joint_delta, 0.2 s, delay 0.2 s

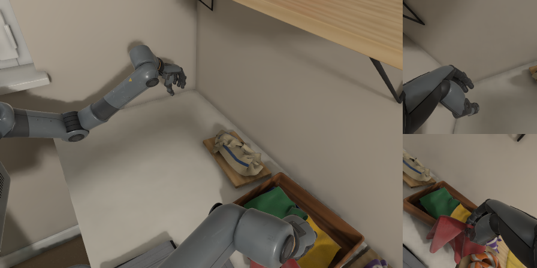R joints 81 80 -80 92 87 -44 22, 705 -330 165, 8 3 -100, 97 22 9, 0, tips 18 43 121, 25 59 124, 6 59 124, -13 54 121. L joints 41 28 -3 92 0 -92 37, 690 369 184, 18 10 -98, -83 -51 -21, 36, tips 17 -20 124, 26 -73 125, 6 -74 124, -15 -74 121. Torso joints 531. Camera 405 -538 740, 31 70 -64, 92 -38 3

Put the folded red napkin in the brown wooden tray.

R507444479431495535490500t501512495i499489496m500495498r500500500 L500500500500500501500501t500500500i500500500m500501500r500499500
